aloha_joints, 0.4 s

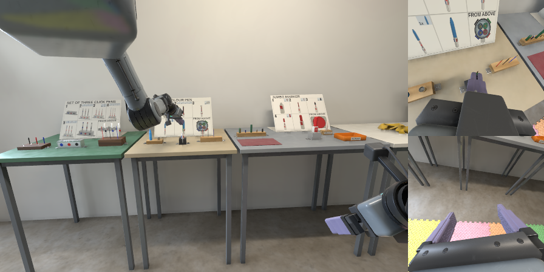R joints 66 70 -120 97 3 16 -147, 444 -307 83, 42 64 -65, 91 -29 30, 94. L joints 19 -6 65 95 -11 -54 -23, 456 649 139, 61 45 -65, 59 -81 0, 1. Torso joints 530. Base. Camera 12 -477 340, 46 86 -24, 88 -47 -2
[0.324, -0.111, 1.137, 1.663, -0.200, -0.949, -0.404, 0.01, 1.146, 1.225, -2.092, 1.685, 0.054, 0.274, -2.557, 1.00, 0.530, 0.000, 0.000, 0.000]

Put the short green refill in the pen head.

[0.322, -0.112, 1.141, 1.663, -0.206, -0.947, -0.402, 0.00, 1.146, 1.225, -2.093, 1.685, 0.054, 0.274, -2.557, 1.00, 0.530, 0.000, 0.000, 0.000]
